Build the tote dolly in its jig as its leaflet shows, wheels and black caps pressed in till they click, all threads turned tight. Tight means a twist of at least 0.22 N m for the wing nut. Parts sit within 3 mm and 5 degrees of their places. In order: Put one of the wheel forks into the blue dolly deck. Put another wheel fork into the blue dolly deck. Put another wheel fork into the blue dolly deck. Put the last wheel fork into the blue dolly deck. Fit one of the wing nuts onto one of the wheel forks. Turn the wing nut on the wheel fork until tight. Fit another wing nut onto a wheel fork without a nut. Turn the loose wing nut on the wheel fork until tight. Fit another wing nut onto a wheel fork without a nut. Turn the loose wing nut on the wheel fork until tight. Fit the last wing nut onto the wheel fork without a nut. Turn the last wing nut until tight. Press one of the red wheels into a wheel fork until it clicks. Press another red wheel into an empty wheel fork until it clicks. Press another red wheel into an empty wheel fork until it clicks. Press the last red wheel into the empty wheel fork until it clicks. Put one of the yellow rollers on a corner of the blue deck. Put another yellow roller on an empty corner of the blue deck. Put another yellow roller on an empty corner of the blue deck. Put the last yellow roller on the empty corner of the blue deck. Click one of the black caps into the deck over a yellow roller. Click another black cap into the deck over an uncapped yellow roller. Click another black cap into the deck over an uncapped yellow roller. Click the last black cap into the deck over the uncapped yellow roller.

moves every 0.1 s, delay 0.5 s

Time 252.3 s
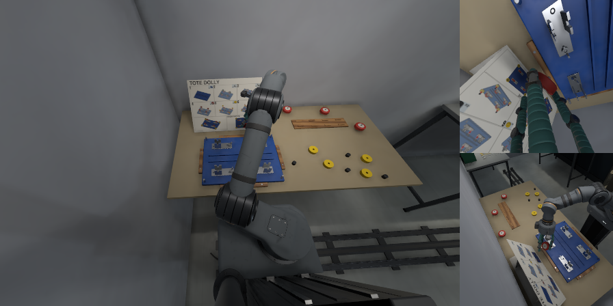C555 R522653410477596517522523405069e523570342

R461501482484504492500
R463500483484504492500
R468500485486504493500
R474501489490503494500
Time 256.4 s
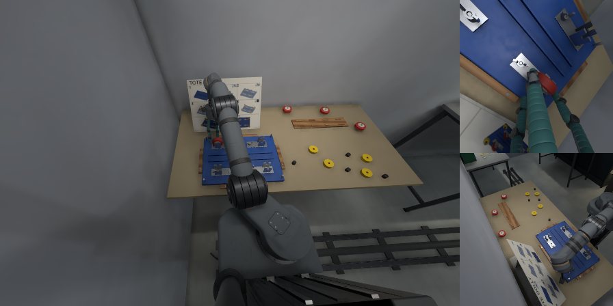C555 R483669392501593465504464407069e497590362

R499503500
R499500500
R499498500
R499497500
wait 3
R499497500500500500510
hold
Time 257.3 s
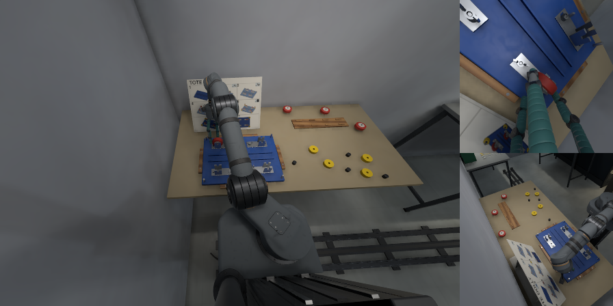C555 R483669392501594465504465407069e497590361

hold
hold
hold
hold
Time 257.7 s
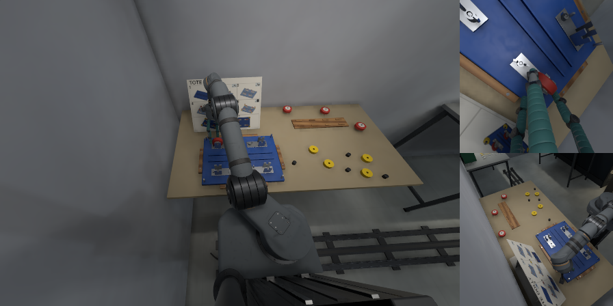C555 R483669392501594465505465406071e497589361

hold
R500498500
R500487500
R500475500
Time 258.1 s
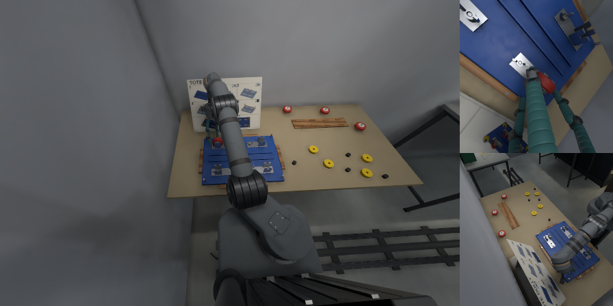C555 R483668392501594465505465406079e497589362

R501470499
R501472500
R500483500
hold
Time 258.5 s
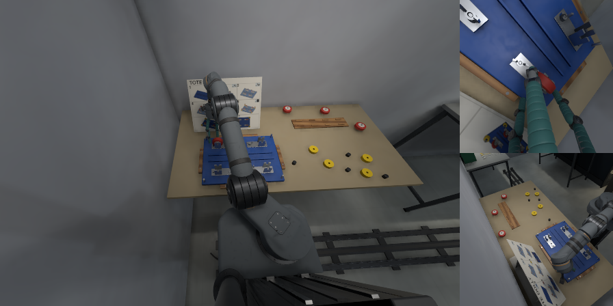C555 R483666392501594465505465406079e497588361

hold
hold
hold
hold
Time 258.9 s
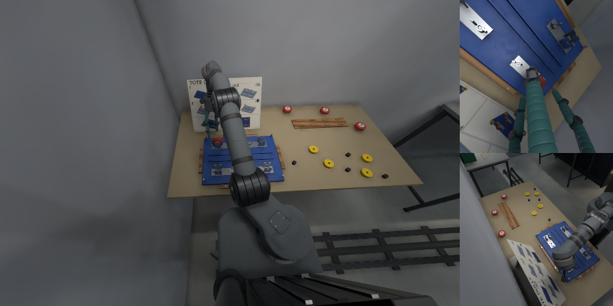C555 R483654392501594465505465406079e498582361

B500496500
B499487500
B499475500
R503499500 B500462501
R503500501500500501500 B500451501
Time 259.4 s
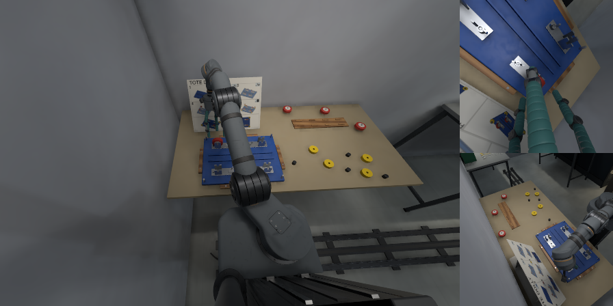C555 R483655392501594465505465406079e499582361

B500443501
B499439501
B499438501
B499440500
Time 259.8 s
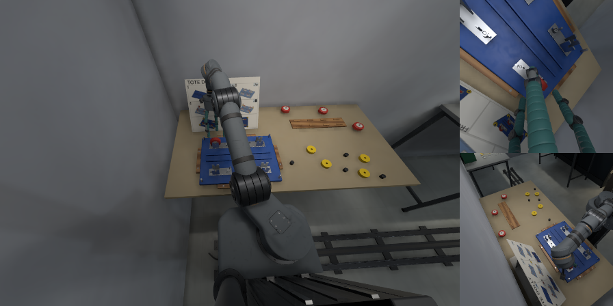C555 R483655392502594465505465406079e502582362

B499444500
B500451501
B500461501
R498500500 B499474500
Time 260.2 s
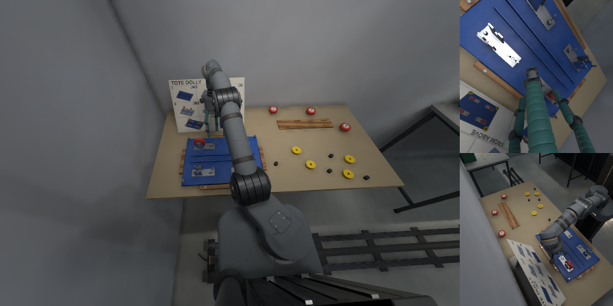C555 R483655392501594465505465406079e499582361

B499487500
hold
hold
hold
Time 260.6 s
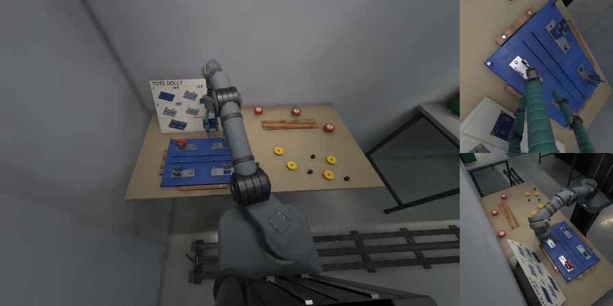C555 R483655392501594465505465406079e500582361

hold
hold
hold
hold
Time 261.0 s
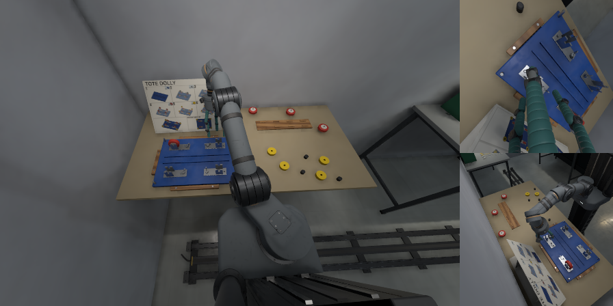C555 R483655392501594465505465406079e499582361

R500500500500498501500
R500500500500486505500
R500500500500472510500
R500500500499461515500
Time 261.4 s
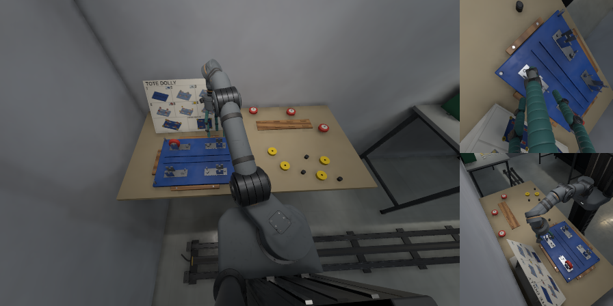C555 R483655392501594465505465406079e499582361

R500500500499456517500
R500500500499454518500
R500500500499453518500
R500500500499453518500
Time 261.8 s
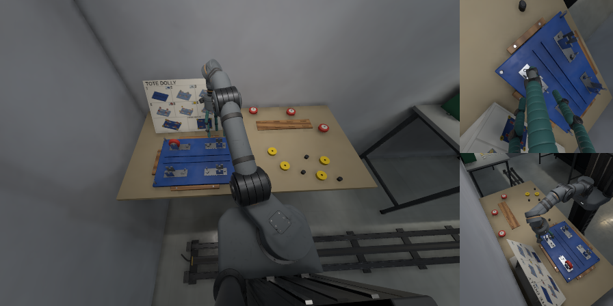C555 R483655392501594465527466410079e499581361

R500499501499453518500
R500499500499454517500
R500500500499454517500
R500501500499453518500
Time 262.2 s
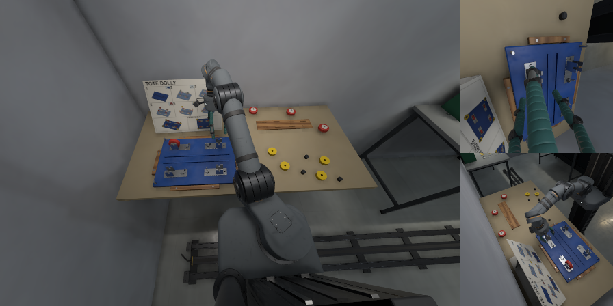C555 R483655392501594465585481451079e501579362

R500501500499454518500
R500500500499460515500
R502500501499468512504
R512501507502479504500
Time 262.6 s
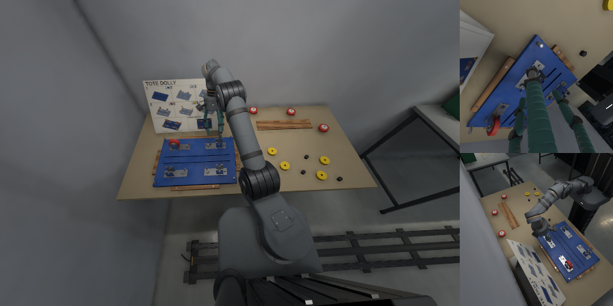C555 R483655392501594465599503511079e503578363

R525502514506488497500
R536502519508492493500
R542502523510492491500
R545503525511490490500
